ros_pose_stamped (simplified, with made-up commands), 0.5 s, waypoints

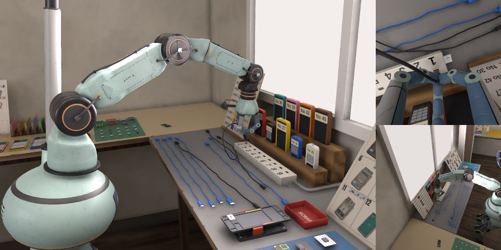R 625 105 74, -6 9 -99, 80 60 1, 0, tips 0 -7 133, 5 5 134, -8 4 131. Base. Camera -63 -1049 515, 34 89 -29, 93 -37 -4
pose: {position: {x: 0.6246, y: 0.1055, z: 0.0739}, orientation: {x: -0.448, y: -0.892, z: -0.029, w: 0.046}}
gripper: {position: 0.0000}
thumb: {thumb_x: 0.0000, thumb_y: -0.0074, thumb_z: 0.1327}
index: {index_x: 0.0048, index_y: 0.0050, index_z: 0.1339}
middle: {middle_x: -0.0084, middle_y: 0.0040, middle_z: 0.1313}
base: {forward: 0.0000, left: 0.0000, turn_left: 0.000}

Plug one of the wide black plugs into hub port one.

pose: {position: {x: 0.6243, y: 0.1059, z: 0.0676}, orientation: {x: -0.449, y: -0.892, z: -0.029, w: 0.046}}
thumb: {thumb_x: 0.0000, thumb_y: -0.0043, thumb_z: 0.1306}
index: {index_x: 0.0008, index_y: 0.0000, index_z: 0.1299}
middle: {middle_x: -0.0067, middle_y: 0.0035, middle_z: 0.1301}
base: {forward: -0.0001, left: -0.0001, turn_left: 0.000}
